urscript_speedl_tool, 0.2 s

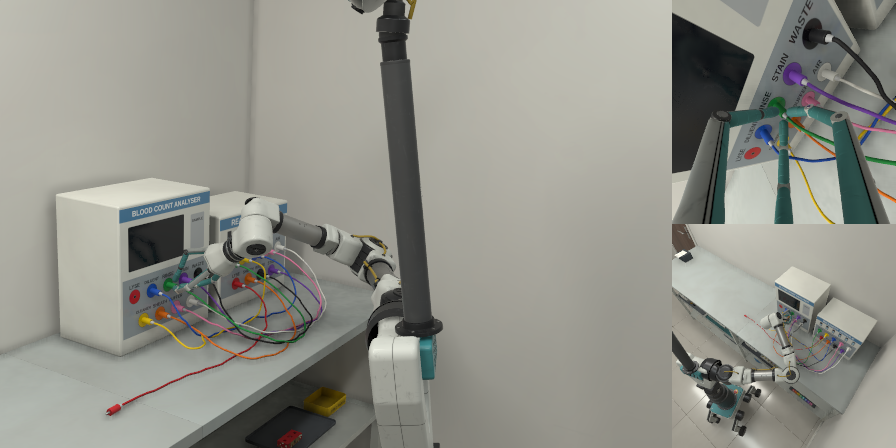R -373 607 1783, -71 58 40, 48 81 -33, 13, tips 0 -15 198, 11 5 198, -11 6 198. Base. Camera 1660, 1 23 97, 100 -6 0

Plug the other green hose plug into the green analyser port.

speedl(in_tool([-0.023, -0.006, -0.080, -0.02, -0.07, -0.05]), a=5)
rq_move(199)
set_thumb([0.000, -0.015, 0.003])
set_index([0.023, 0.015, 0.002])
set_middle([-0.017, 0.006, 0.002])
set_base([0.000, 0.000, 0.00])
